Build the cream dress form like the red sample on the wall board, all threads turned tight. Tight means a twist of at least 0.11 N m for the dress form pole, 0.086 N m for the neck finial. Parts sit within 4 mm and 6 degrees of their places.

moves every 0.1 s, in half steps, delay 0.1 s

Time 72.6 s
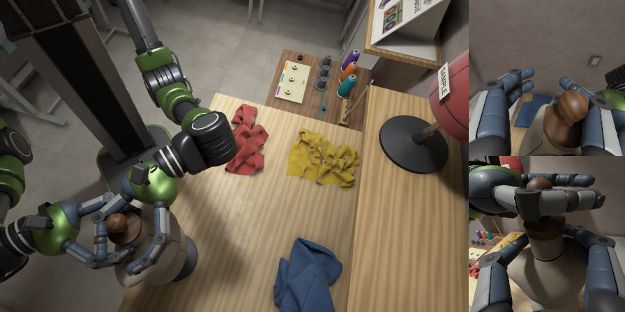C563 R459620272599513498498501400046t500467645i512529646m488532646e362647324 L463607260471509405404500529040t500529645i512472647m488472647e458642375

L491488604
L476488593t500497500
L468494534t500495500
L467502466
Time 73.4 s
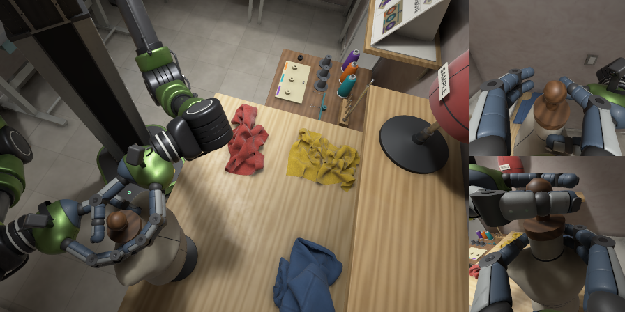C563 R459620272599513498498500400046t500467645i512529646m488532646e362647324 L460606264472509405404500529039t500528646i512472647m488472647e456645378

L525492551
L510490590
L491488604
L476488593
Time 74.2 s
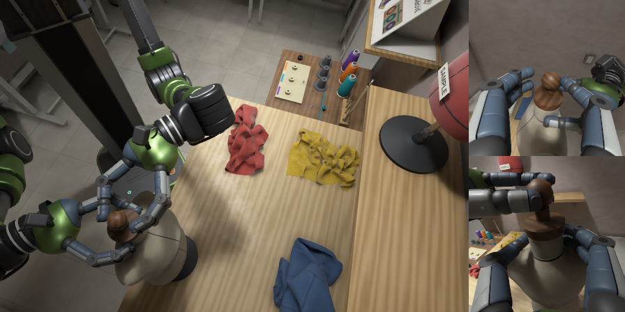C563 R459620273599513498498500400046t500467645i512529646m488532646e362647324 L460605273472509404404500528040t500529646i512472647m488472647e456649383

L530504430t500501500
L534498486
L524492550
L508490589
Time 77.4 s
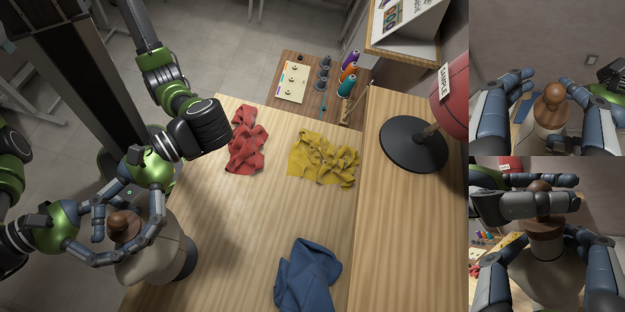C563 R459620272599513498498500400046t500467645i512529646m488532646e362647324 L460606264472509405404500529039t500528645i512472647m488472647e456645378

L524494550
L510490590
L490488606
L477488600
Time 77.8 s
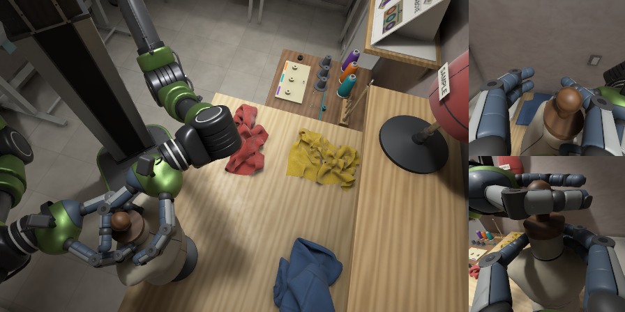C563 R460620273599513498498500400046t500467645i512529646m488532646e362647324 L464606265472509404404500528043t500532646i512472647m488472647e458644378

L476490572t500495499
L484494543t500494499
L491498520t500497500
Lt500501500
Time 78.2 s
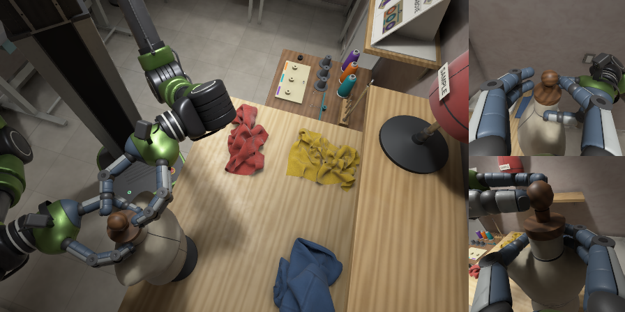C563 R459620272599513498498500400046t500467645i512529646m488532646e362647324 L461605277472509404404500528040t500529645i512472647m488472647e456650385

Lt500501500
hold
hold
hold
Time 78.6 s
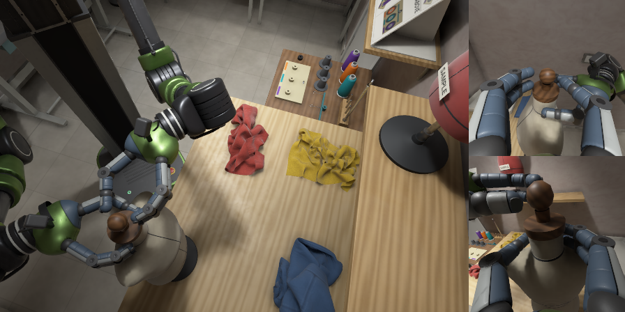C563 R459620272599513498498500400046t500467645i512529646m488532646e362647324 L461605278472509405404500528040t500529645i512472647m488472647e456651385

L497498503
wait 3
L488502460
L485508419
L496510385
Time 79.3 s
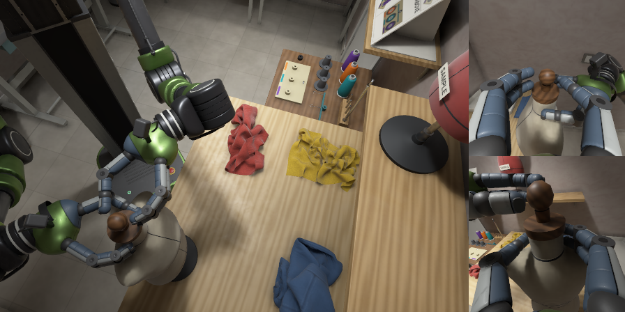C563 R459620272599513498498500400046t500467645i512529646m488532646e362647324 L460605276472509405404500528040t500529645i512472647m488472647e456650385

L514512382
L531506426
L534500486
L524494548
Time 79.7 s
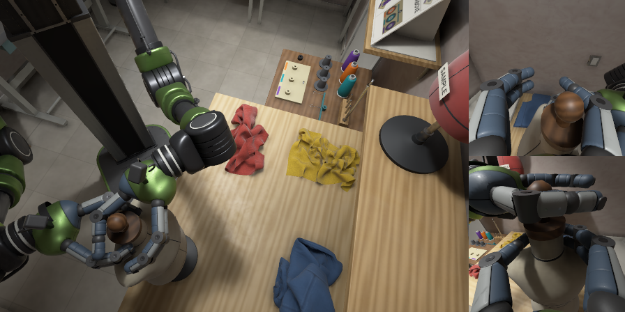C563 R459620272599513498497501400046t500467645i512529646m488532646e362647324 L462607260471509405404500529040t500529645i512472647m488472647e457643376

L510490590
L491488604
L476488593
L467494531t500496499
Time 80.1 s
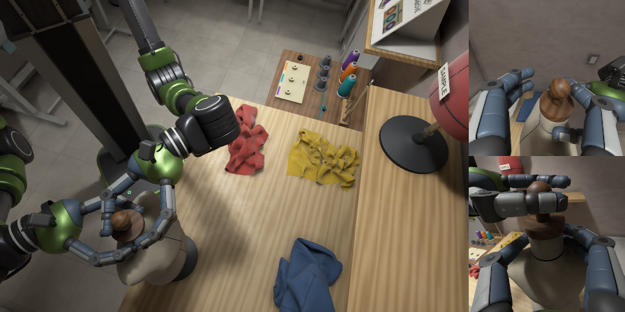C563 R460620273599513498498500400046t500467645i512529646m488532646e362647324 L463606271472509404404500528044t500533646i512472647m488472647e457646380

L468502464t500495499
L488508410
L512510392t500499500
L530504430t500501500
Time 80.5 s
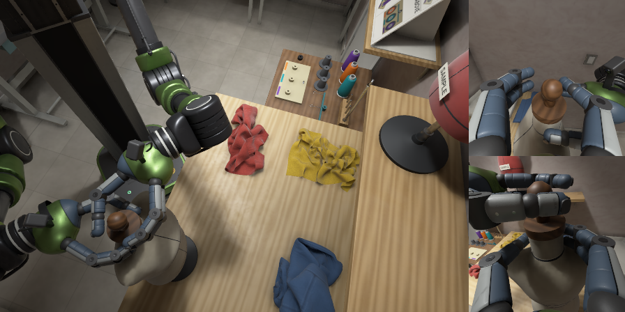C563 R459620272599513498498500400046t500467645i512529646m488532646e362647324 L460606266472509404404500528039t500528645i512472647m488472647e456647380

L534498486
L524492548
L510490590
L491488604t500498500
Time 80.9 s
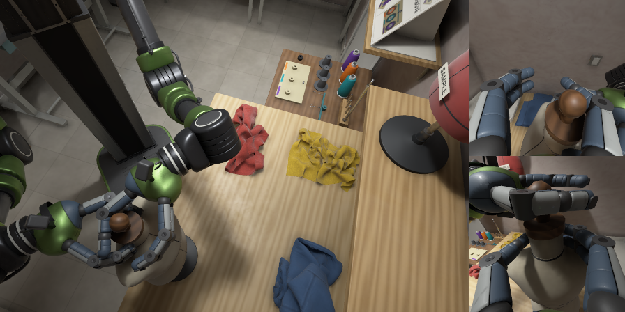C563 R460620272599513498498501400046t500467645i512529646m488532646e362647324 L464607263472509404404500528042t500531645i512472647m488472647e458643376

L476488593
L466496533t500495500
L467502466t500494500
L488508410
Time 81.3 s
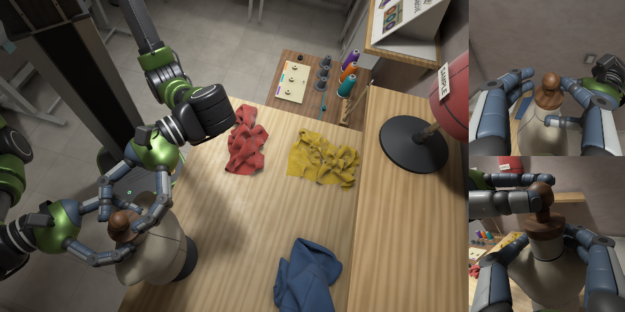C563 R459620273599513498498500400046t500467645i512529646m488532646e362647324 L461605274472509404404500528041t500530646i512472647m488472647e456649383

L512508392t500500499
L530504430t500501500
L534500486
L524494548t500501500
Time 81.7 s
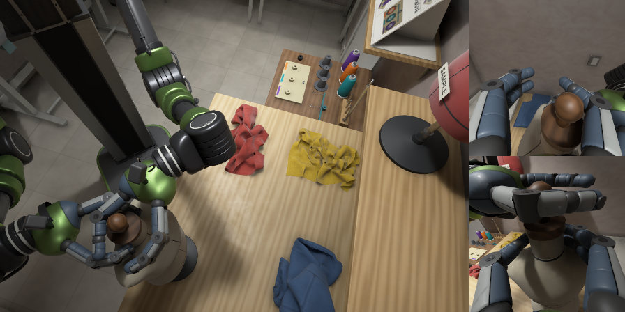C563 R459620272599513498498501400046t500467645i512529646m488532646e362647324 L462607260471509405404500529039t500528645i512472647m488472647e457643376

L510490590
L491488604
L477488602
L477492575t500495499
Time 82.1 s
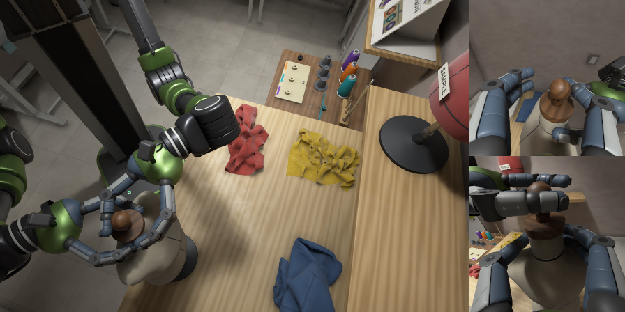C563 R460620273599513498498500400046t500467645i512529646m488532646e362647324 L463606270472509404404500528044t500533646i512472647m488472647e457646380

hold
hold
Lt500500501
Lt500501500
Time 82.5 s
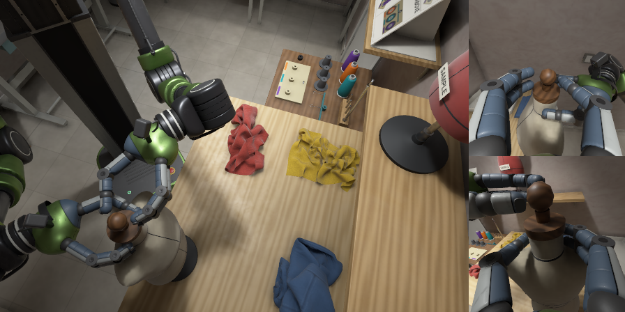C563 R459620272599513498498500400046t500467645i512529646m488532646e362647324 L461605277472509404404500528039t500528645i512472647m488472647e456650385

Lt500501500
L497498503503500499500t500497500i500503500m500503500
L492496497512498496500t500495499i500504499m500503499
L489494490525490494500t500498500i500502500m500503500
L482492484543470491500t500495499i500505499m500505499
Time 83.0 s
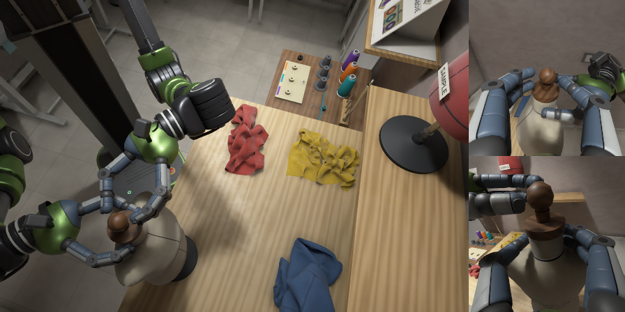C563 R459620272599513498498501400046t500467645i512529646m488532646e362647324 L461605277472510405404500528036t500527645i512474647m488474646e456650385

L478494478556446491500t500501500i500500501m500501500
Rt500525492m500481496 L477494480556422495500i500499500
L480492485550404502500t500502501m500498501
L484492491540394507500i500499500
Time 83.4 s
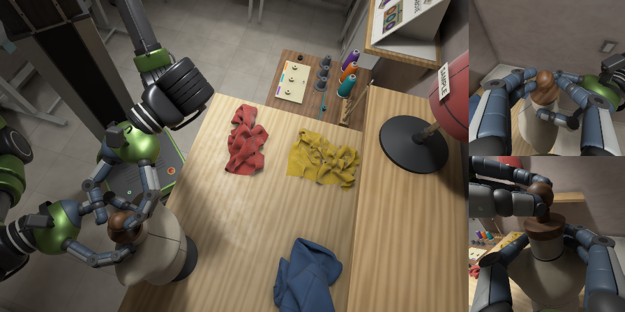C563 R459620272599513498498501400046t500467645i512529646m488532646e362647324 L459605274493535407400500508032t500525645i512476647m488476646e453647379

L489492496532390511500
L491490497525386513500
L492490497522386516500
L493492496518384516500
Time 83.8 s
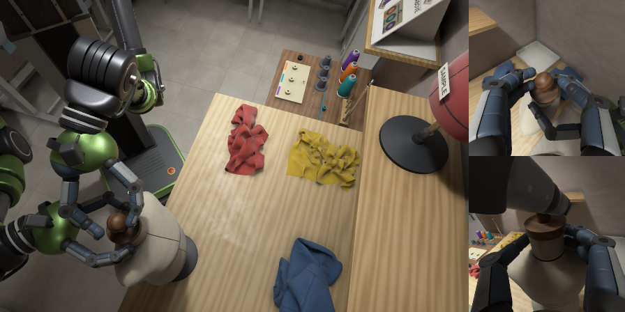C563 R459620272599513498498501400046t500468645i512529646m488533646e362647324 L458605272539554425411500454034t500526646i512475647m488475647e440645372

L493492496515384518500
L494494494511386518500
L496494494509390518500
L497494495506406515500
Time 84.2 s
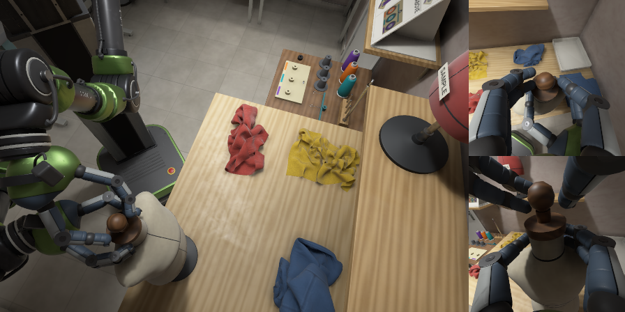C563 R459620272599513498498501400046t500468645i512529646m488533646e362647324 L458605272567565464453500412034t500526646i512475647m488475647e427636362

L501496498503428511500t500495500i500504500m500505500
L500496500500454506500i500505500
Lt500494500i500505500m500506500
Lt500494500i500505500m500506500
